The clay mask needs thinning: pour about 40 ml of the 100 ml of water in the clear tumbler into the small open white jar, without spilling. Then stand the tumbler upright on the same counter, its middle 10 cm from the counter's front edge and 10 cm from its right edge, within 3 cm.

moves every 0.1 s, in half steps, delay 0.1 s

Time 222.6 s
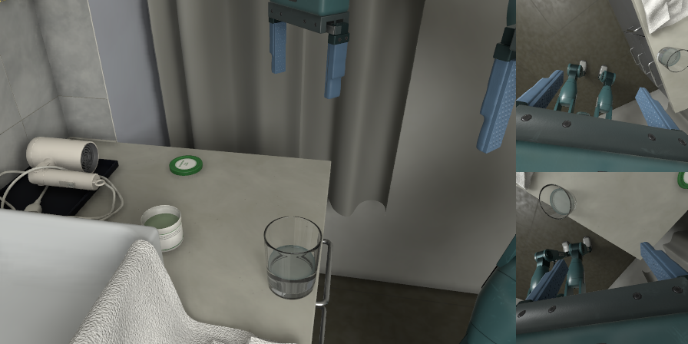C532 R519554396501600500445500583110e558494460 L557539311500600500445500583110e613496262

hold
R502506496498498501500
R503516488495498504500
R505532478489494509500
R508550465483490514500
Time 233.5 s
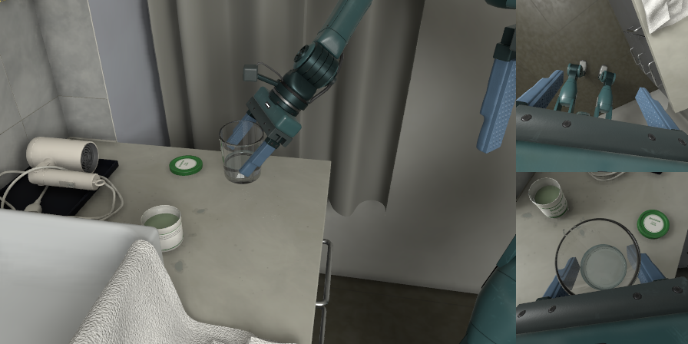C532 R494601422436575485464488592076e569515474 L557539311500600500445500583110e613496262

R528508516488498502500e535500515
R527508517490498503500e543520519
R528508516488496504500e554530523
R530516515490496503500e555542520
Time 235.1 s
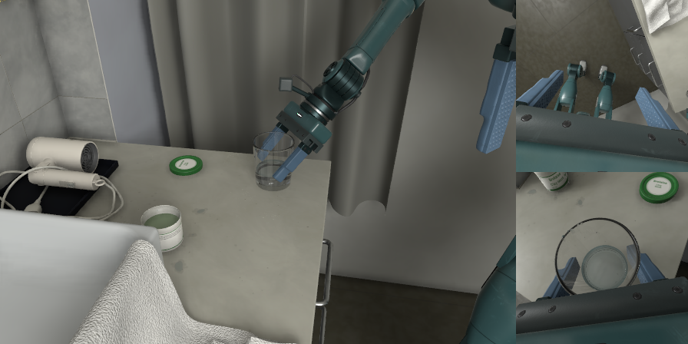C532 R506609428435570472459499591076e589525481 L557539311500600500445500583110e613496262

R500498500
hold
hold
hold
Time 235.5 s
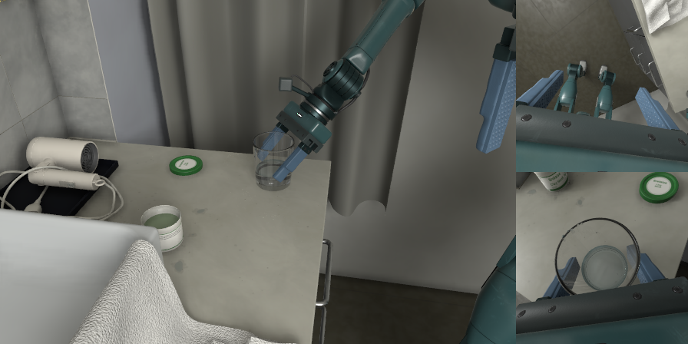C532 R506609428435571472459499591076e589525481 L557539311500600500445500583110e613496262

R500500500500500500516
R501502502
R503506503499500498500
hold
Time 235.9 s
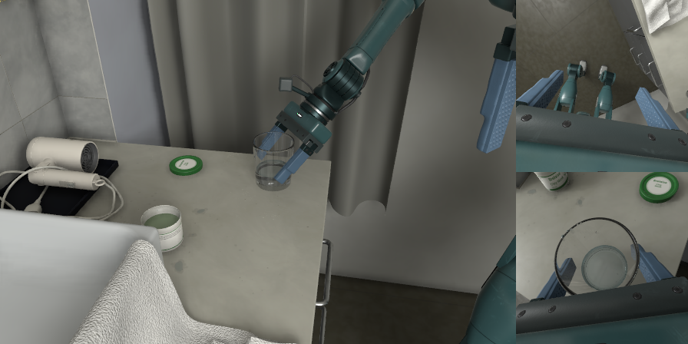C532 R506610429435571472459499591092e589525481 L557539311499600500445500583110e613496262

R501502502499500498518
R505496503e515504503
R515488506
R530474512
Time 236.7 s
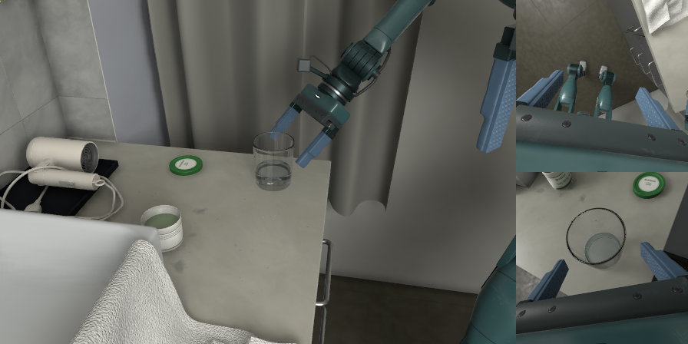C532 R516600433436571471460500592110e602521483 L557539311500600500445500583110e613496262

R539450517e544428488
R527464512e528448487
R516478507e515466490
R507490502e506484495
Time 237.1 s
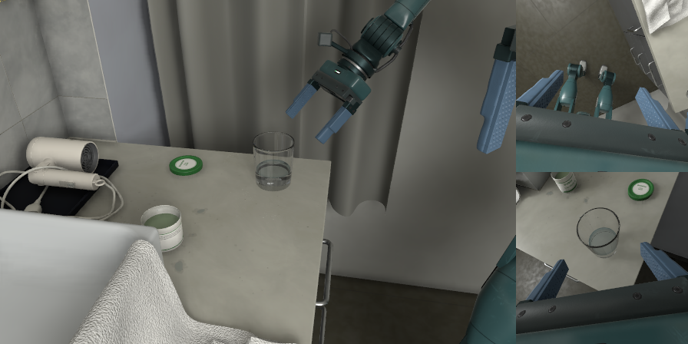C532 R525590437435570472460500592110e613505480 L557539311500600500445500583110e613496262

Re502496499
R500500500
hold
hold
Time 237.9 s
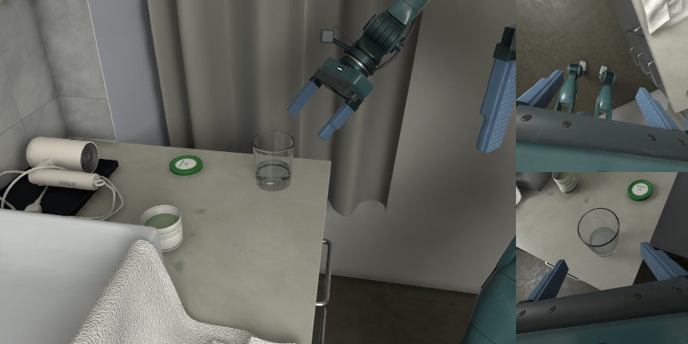C532 R525590437435570471460500592110e613505480 L557539311500600500445500583110e613497262

hold
hold
hold
hold
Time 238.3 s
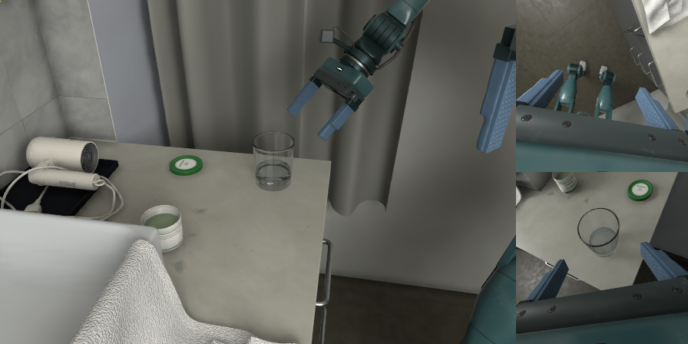C532 R525590437435570471460500592110e613505480 L557539311500600500445500583110e613497262

hold
hold
hold
hold
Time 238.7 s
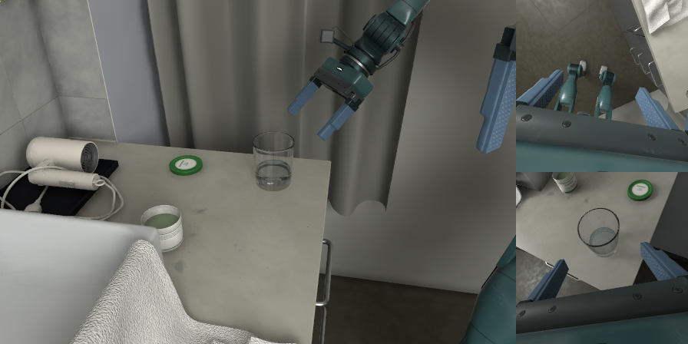C532 R525590437435570471460500592110e613505480 L557539311500600500445500583110e613497262

done
